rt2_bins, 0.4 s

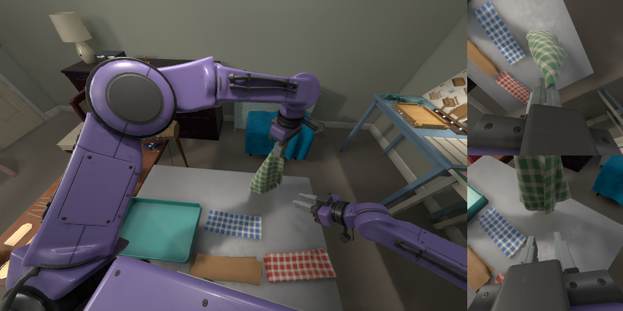R 430 -160 193, 44 63 -64, 82 -57 0, 30. L 512 -48 342, 0 0 -100, 82 -57 0, 5. Base. Camera 127 18 729, 64 15 -75, 23 -97 0

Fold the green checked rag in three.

0 128 128 128 128 128 128 175 128 128 128 128 128 128 247 128 128 128
